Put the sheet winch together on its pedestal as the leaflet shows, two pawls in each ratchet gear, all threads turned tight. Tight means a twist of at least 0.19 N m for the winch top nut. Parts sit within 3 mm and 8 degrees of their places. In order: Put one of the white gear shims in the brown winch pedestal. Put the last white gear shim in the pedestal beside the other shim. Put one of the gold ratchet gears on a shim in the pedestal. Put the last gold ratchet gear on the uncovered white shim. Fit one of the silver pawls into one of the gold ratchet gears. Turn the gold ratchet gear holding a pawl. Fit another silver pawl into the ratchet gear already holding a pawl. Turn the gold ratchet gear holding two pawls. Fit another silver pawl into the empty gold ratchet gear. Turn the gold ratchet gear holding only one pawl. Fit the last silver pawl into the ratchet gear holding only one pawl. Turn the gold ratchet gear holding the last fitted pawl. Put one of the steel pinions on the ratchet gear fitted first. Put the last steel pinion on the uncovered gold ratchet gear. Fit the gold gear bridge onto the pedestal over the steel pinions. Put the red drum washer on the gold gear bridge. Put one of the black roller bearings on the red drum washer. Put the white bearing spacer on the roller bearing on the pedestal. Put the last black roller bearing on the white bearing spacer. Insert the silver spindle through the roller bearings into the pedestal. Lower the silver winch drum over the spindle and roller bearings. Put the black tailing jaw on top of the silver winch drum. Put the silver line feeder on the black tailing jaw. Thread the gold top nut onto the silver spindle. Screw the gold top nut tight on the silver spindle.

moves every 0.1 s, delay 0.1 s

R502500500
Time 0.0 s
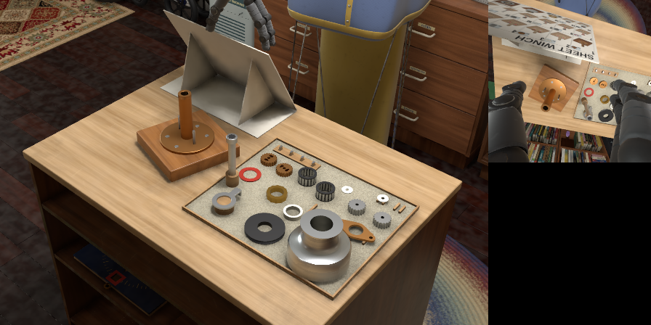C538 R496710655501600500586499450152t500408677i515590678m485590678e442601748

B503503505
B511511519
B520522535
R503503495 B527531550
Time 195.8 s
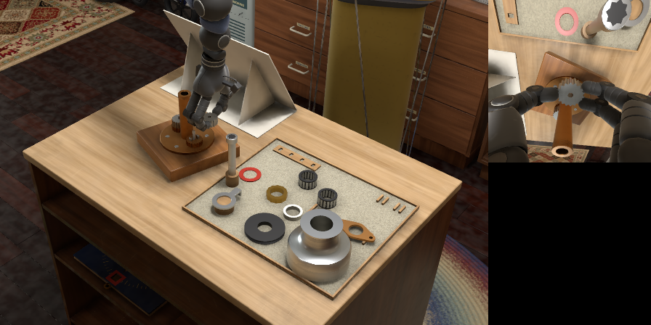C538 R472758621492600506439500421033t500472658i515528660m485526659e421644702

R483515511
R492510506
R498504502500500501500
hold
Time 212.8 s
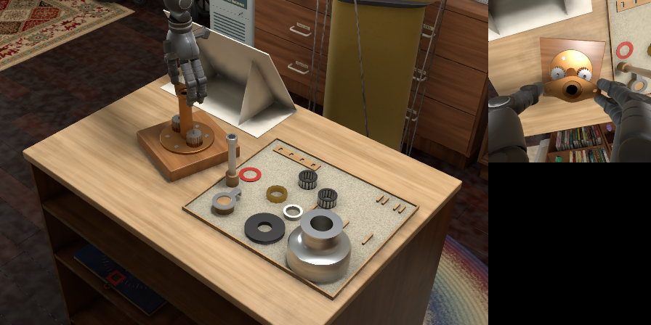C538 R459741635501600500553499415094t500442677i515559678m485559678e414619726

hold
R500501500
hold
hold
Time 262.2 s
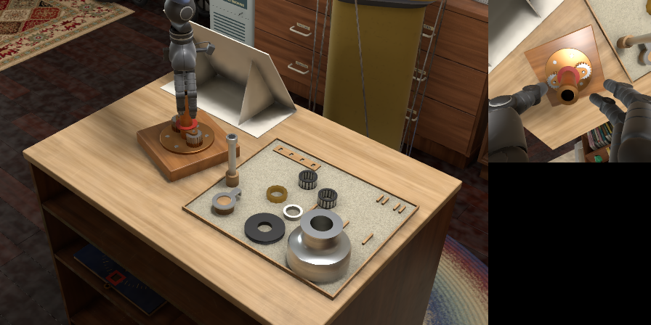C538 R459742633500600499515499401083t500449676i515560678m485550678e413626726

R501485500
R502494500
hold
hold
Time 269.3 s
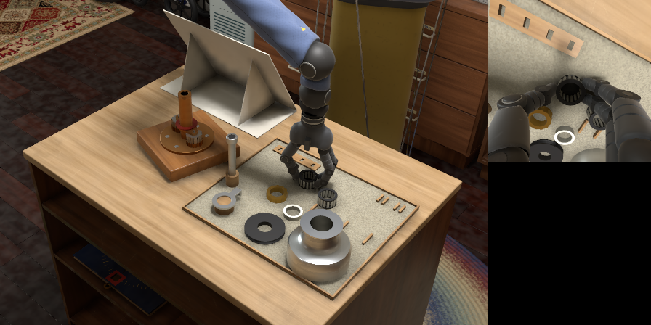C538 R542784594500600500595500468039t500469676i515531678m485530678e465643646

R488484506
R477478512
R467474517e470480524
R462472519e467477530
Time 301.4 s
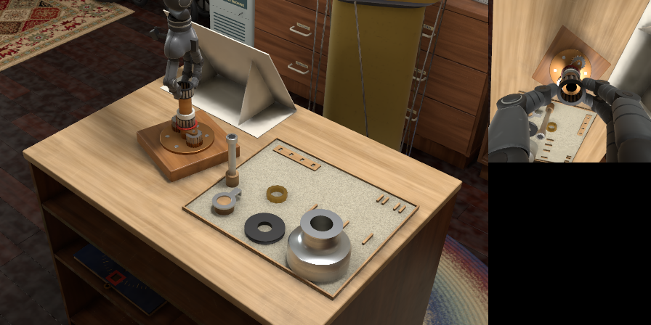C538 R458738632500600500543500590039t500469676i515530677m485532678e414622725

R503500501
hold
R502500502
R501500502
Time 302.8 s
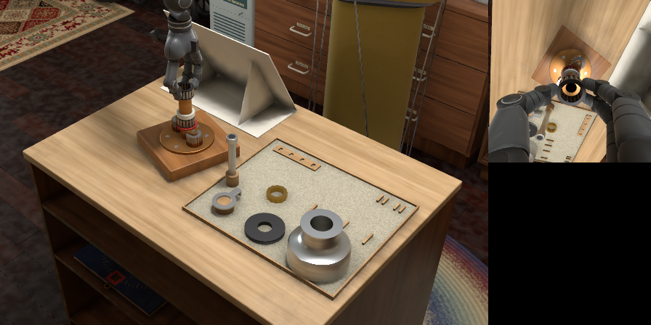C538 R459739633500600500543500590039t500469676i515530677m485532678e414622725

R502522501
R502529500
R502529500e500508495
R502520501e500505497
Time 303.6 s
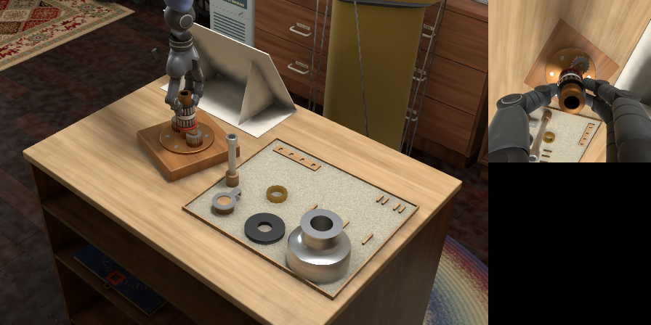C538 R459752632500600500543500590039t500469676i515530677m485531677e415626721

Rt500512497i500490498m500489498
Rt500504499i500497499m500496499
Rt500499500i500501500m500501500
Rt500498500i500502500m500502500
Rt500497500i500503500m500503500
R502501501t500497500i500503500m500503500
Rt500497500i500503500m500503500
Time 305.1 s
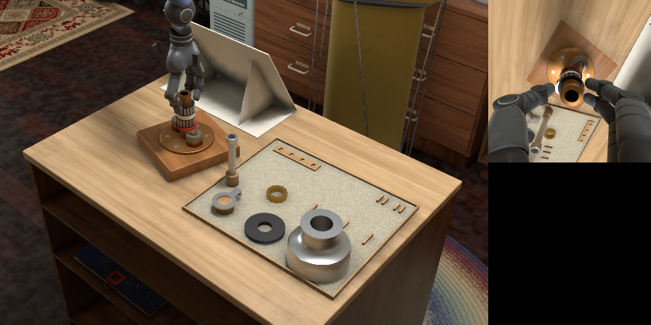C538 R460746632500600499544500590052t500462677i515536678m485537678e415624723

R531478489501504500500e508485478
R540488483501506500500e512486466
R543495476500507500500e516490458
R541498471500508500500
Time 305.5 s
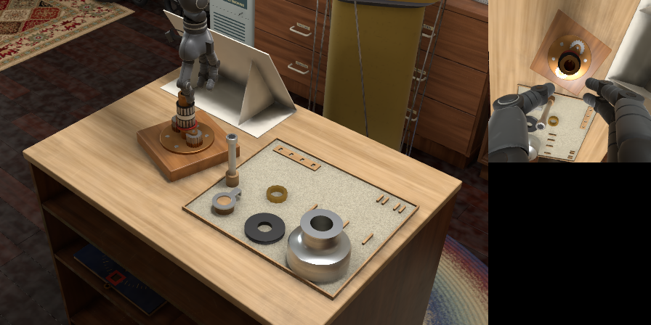C538 R473738626500600500550500586053t500462677i515538678m485537678e420618710

R536498465500508500500
R531498461500508500500
R524499457499507500500
R517500456499507500500e522498462
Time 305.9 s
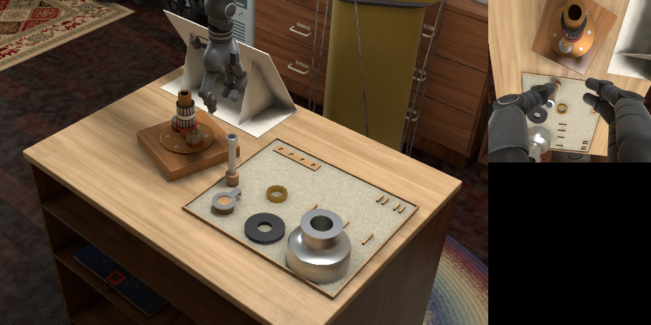C538 R487737610500600501560500580053t500462677i515538678m485537678e429617690

R511504461499506500500e519499469
R507509470499504500500e515503476
R504511483499502500500
R502509493499501500500
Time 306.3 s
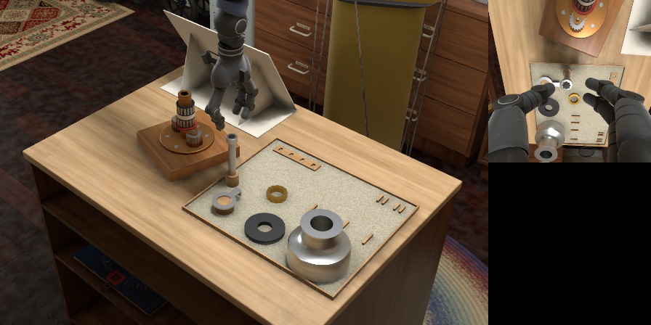C538 R491739595500600501566499575053t500462677i515538678m485537678e436617678

hold
hold
R501500501
hold
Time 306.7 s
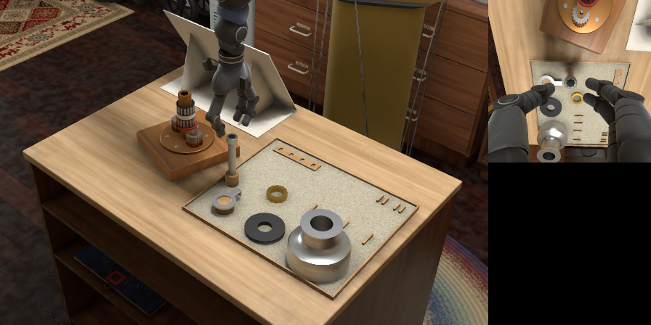C538 R491741594500600500566500575053t500462677i515538678m485537678e436618678

hold
hold
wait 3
R501501501t500504500i500496500m500497501
R501502501500501500500t500506500i500494500m500496501
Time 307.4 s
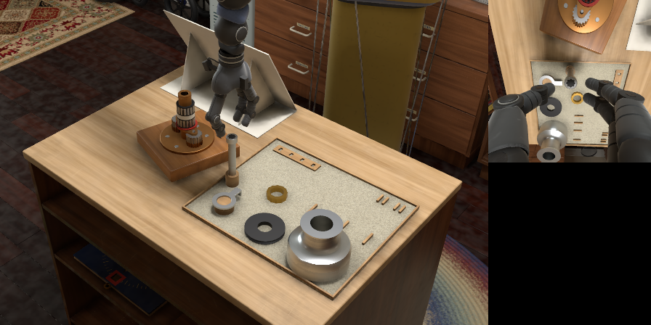C538 R491741594500600500566500575053t500462677i515537678m485537678e436618678

R501503501m500495501
R501504501500502500500t500504500i500495500m500494500
R501509501t500505499i500496499m500496499
R501515501t500502500i500498500
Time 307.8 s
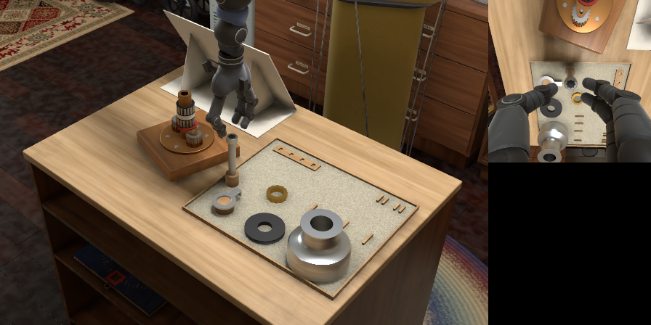C538 R491743594500600500568500573040t500468677i515531678m485531679e436619678

R501517501i500499500m500499500
R502516501
R502512501
R501506501
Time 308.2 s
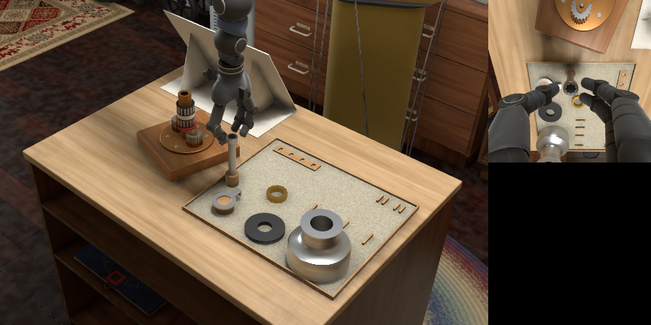C538 R491750594500600500568500573037t500470677i515529678m485529678e436623676

R501502501
hold
hold
Rt500505500i500496500m500495500
Rt500513500i500488500m500488500
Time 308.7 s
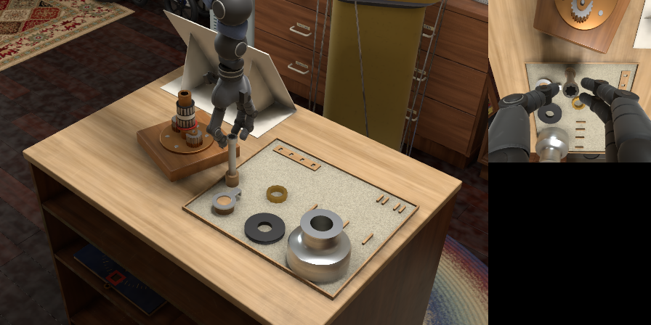C538 R491751594500600500568500573037t500470677i515529678m485529678e436624676

Ri500488500m500488500
Rt500506500i500489500m500493500
Rt500504498i500497499m500497499
Rt500513494i500492496m500491496
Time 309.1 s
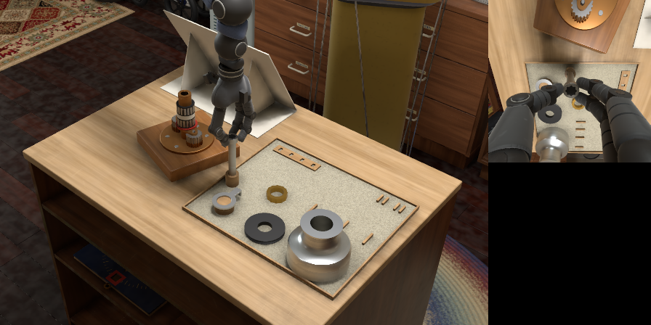C538 R491751594500600500568500573020t500478678i515520679m485520679e436624676

Rt500519491i500488494m500487494
Rt500516494i500490496m500489496
Rt500516494i500489496m500488496
Ri500488496
Rt500517494m500487496
Rt500517493i500487495m500487495
R501498501m500486495
R501496501t500518493
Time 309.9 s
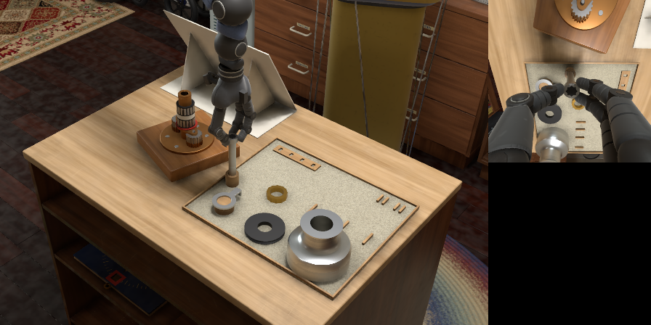C538 R491751594500600500568500573018t500480676i515520678m485520678e436624677

R501490501t500519492i500486495m500485494
R501484501t500521491i500484494m500483494
R501477501e500487503
R500471501500501500500e499485505
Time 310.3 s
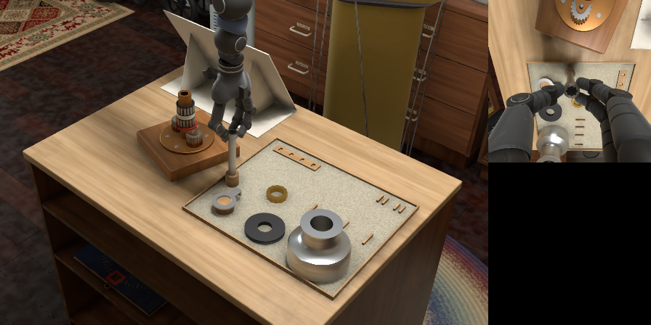C538 R491745594500600500568500573017t500480676i515520678m485520678e436620678

R497466506500502500500e496482511
R492464512500503500500
R485462519500504500500
R480461525500505500500
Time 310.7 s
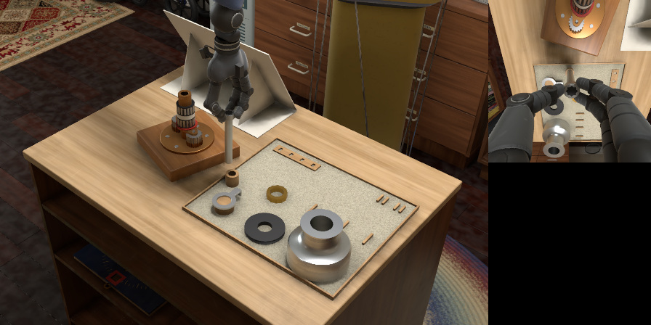C538 R487730599500600499571500570017t500480676i515520678m485520678e432613686

R478462529501505500500
R477463530501505501500e485487535
R477463529501506501500e486487536
R478463528501506500500e487490536
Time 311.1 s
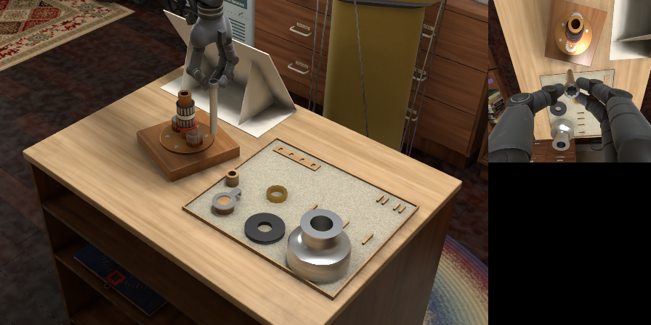C538 R477714611500600499577501564017t500480676i515520678m485520678e424608703

R479466528501506500500e489492534
R479467527501506500500e491489533
R479471527501506500500e494483533
R477475529501506501500e495481535
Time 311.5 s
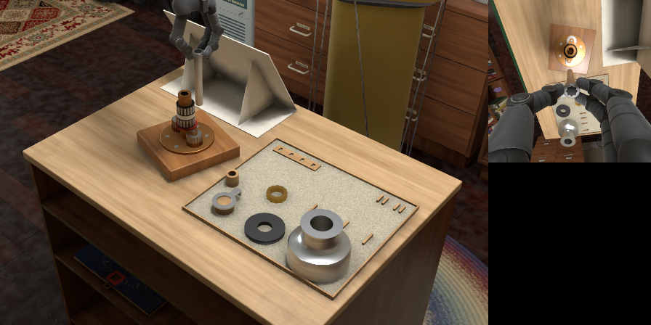C538 R467701622501600499582500557017t500480676i515520678m485520678e420603719

R479486528501505501500e495489532
R482499524501504500500e494500526
R488509516501503500500e495506516
R495511507e497506507
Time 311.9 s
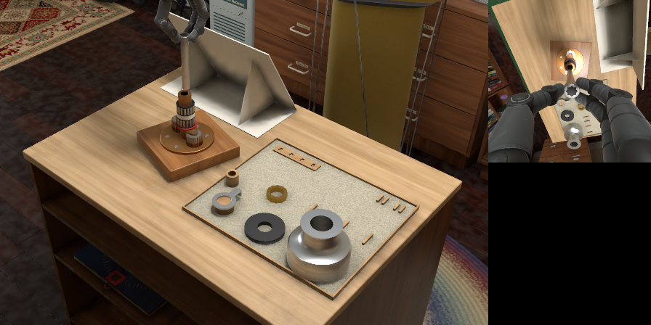C538 R459699632501600499585500552017t500480676i515520678m485520678e417602730

R500508502e499504501
Re499502501
hold
R501498502
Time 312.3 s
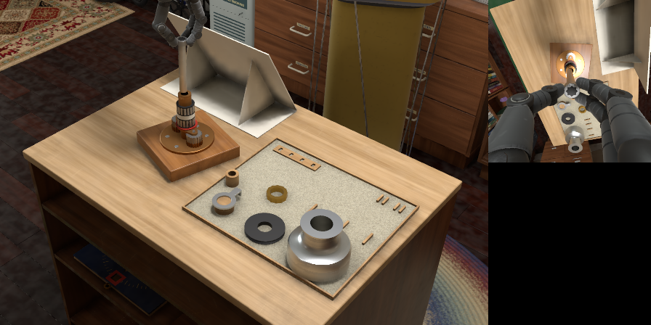C538 R459702632500600500586500552017t500480676i515520678m485520678e417603730

hold
hold
hold
Rm500482493
hold
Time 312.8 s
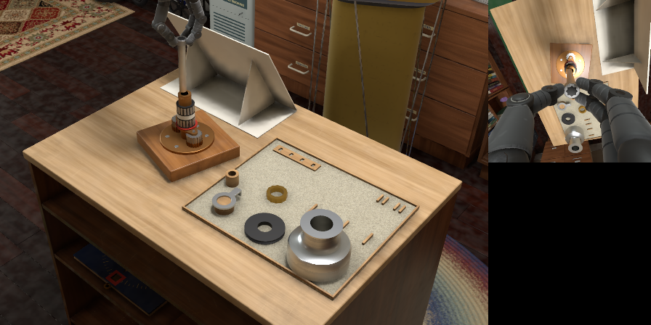C538 R458702633500600500586500552017t500480676i515520678m485520678e417603731

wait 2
R502501502500501500500
R503503502500502500500
R504503503500503500500
R504503503
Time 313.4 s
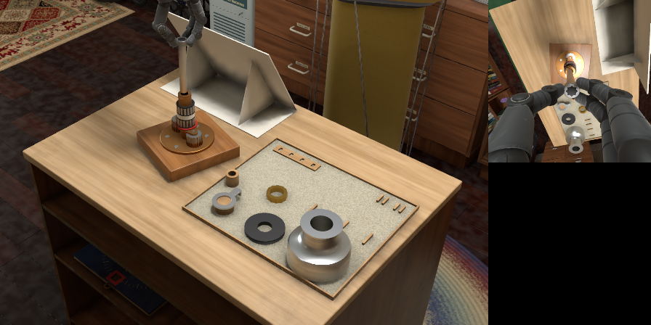C538 R459703633500600500587500550017t500480676i515520678m485520678e417603731

R503502502
R502502501
R501501501
R501501501
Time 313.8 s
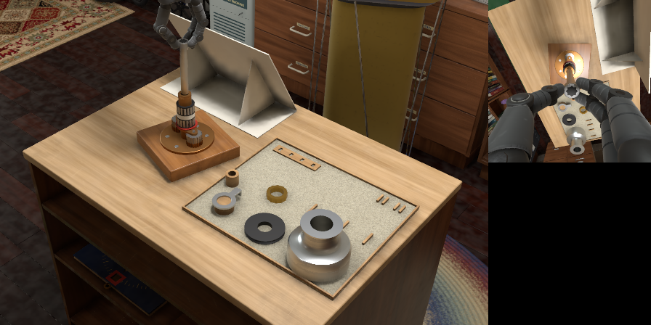C538 R459704633500600500587500549017t500480676i515520678m485520678e417604731

R501501501
R502501501
hold
hold
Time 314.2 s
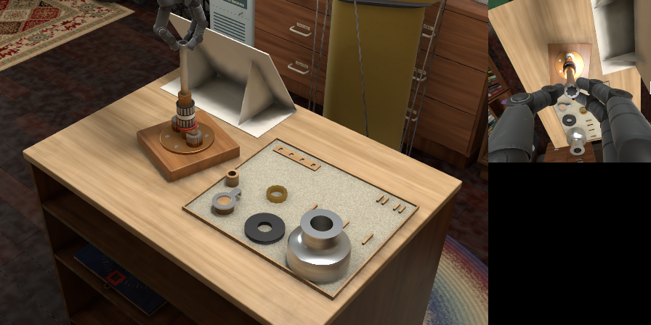C538 R459705633500600500587500549017t500480676i515520678m485520678e416604730

hold
R501509501
R501521501
R500535501e498512496
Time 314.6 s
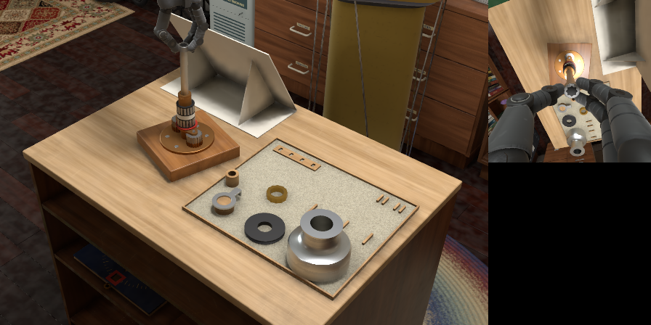C538 R459710633500600500587500549017t500480676i515520678m485520678e416606730

R500544500e498512495
R500548500
R501547501
R501541502
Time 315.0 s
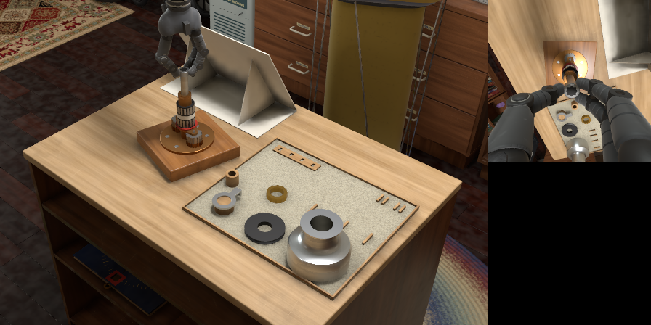C538 R459730633500600501587499549017t500480676i515520678m485520678e416612725

R501532502e499511496
R501518501
R502507501
hold
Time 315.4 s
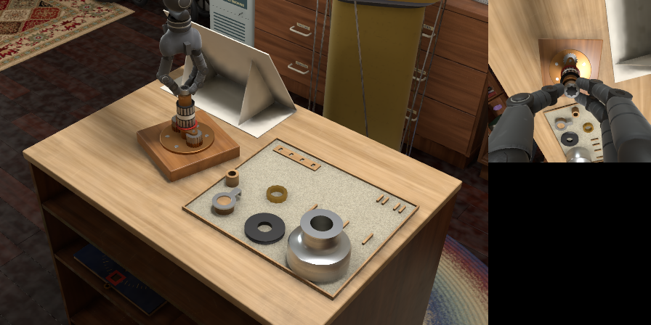C538 R459739633500600500587499549017t500480676i515520678m485520678e416615724

hold
R501503501t500516494i500488496m500487495
Rt500505498i500496499m500495499
Rt500499500i500501500m500501500
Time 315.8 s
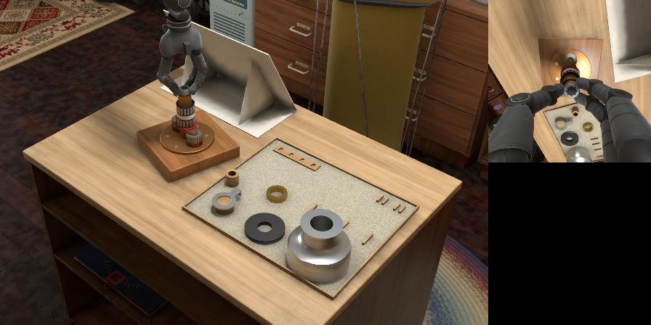C538 R459739633501600500587499549018t500479677i515520678m485520678e416615724

R501502501t500498500i500502500m500502501
Rt500498500i500504500m500504501
Rt500497500i500504500m500505501
Rt500488499i500512500m500515501
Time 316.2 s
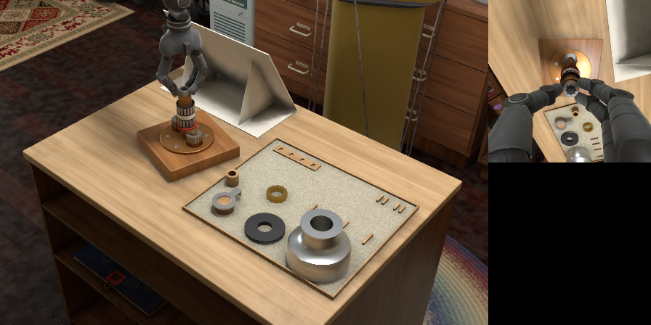C538 R458740633501600500587499549025t500476677i515524678m485523678e416616724

Rt500481499i500519500m500520500
Rt500476500i500524500m500524500
Rt500475500i500526500m500525500
Rt500475500i500525500m500525500
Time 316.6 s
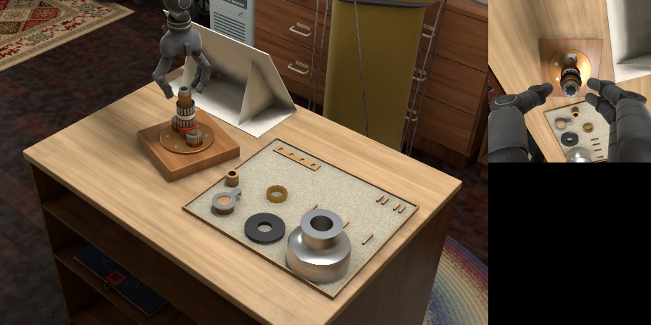C538 R458740633500600500587500549076t500450677i515549679m485548679e416616724

hold
hold
hold
hold
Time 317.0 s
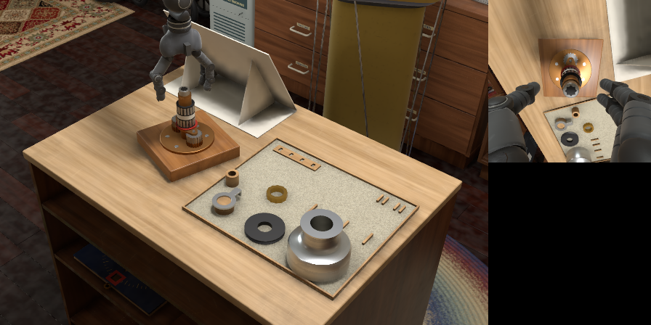C538 R458740633500600500587500549109t500433677i515565678m485565678e416616724

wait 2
R502498501
R502494501
R501483501
R502473500
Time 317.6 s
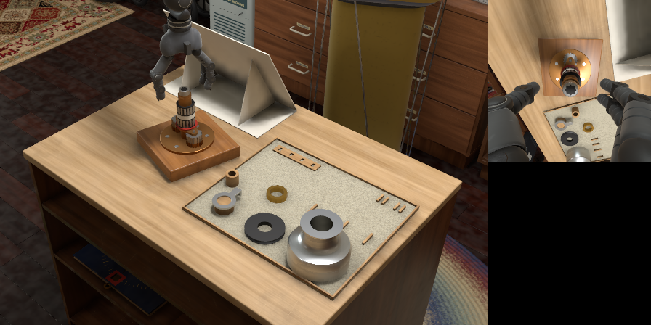C538 R459738633500600500587500549109t500433677i515565678m485565678e415615725

R506466495e503486500
R511465488e506482491
R519475477e510481477
R526488469
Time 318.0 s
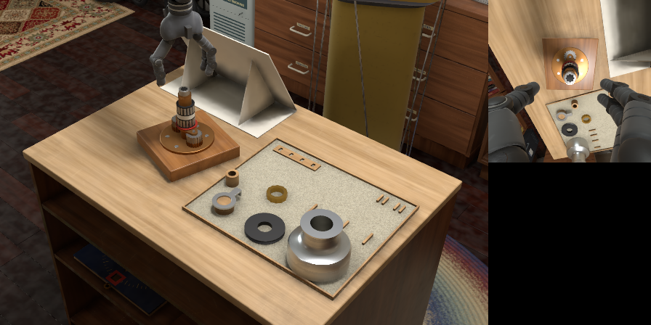C538 R462724629500600499587500549109t500433677i515565678m485565678e418608721

R531498462
R534503460
R535506459
R534506460e524495453
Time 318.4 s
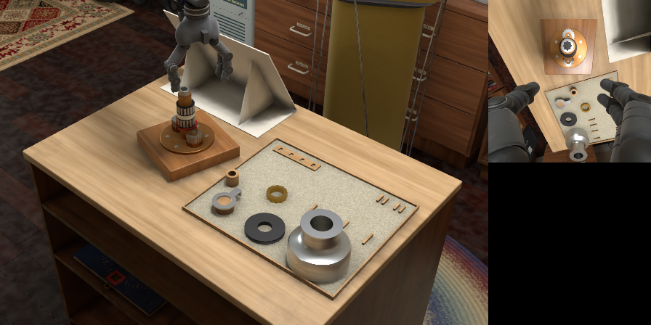C538 R474723613500600501587499549109t500433677i515565678m485565678e427604699

R534506461e526496454
R535506459e527498456
R534507459
R534506459
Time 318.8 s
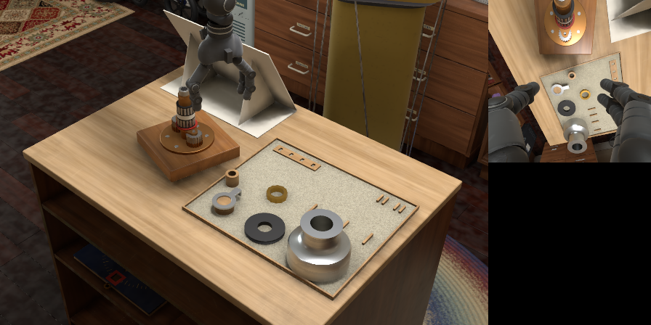C538 R489726595500600501587499549109t500433677i515565678m485565678e439603679

R534506460
R534506460e532505460
R534506460e534505461
R535506460e536506462
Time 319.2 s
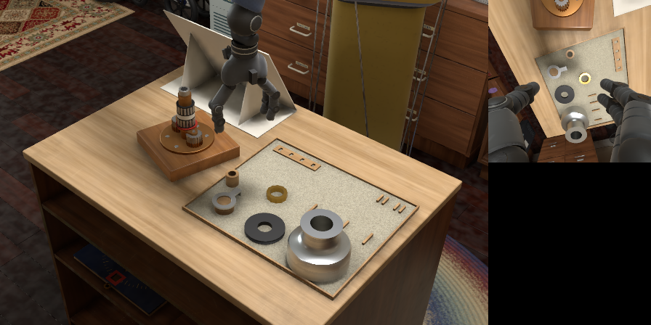C538 R503729577500600501587499549109t500433677i515565678m485565678e454604661

R535507460e537507464
R534506459
R534506459
R534506459
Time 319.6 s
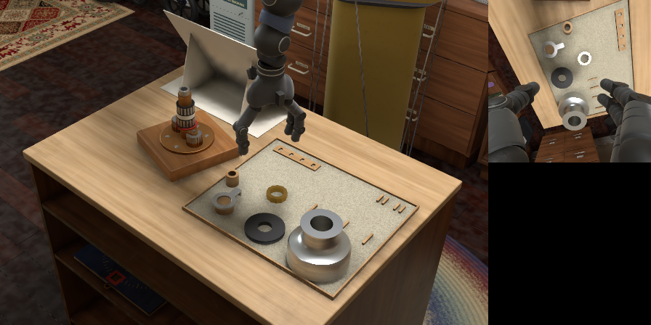C538 R517731559501600501587499549109t500433677i515565678m485565678e471608646

R534507460
R534506460e548511470
R534506460
R534507460498500501500
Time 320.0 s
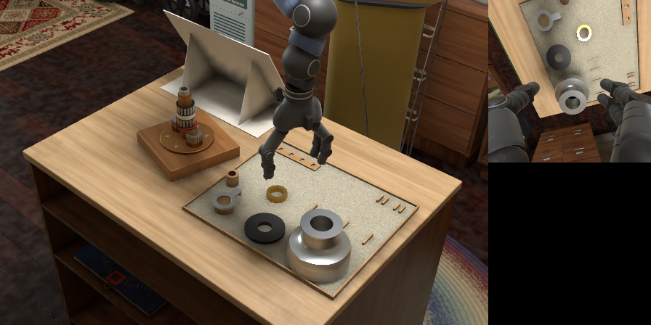C538 R532734541501600501587499549109t500433677i515565678m485565678e491613633

R530514466
R523522474
R514530484
R507535493
